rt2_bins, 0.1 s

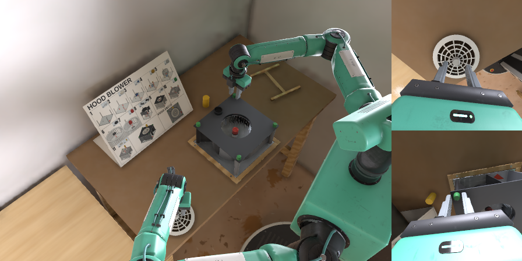R 583 -316 142, 0 0 -100, -98 20 0, 26. L 512 223 59, 0 0 -100, -86 -51 0, 44. Base. Camera 171 607 1277, 32 -48 -81, -84 -55 0

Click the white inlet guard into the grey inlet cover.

0 128 128 132 128 128 128 195 128 128 125 128 128 128 152 128 128 128
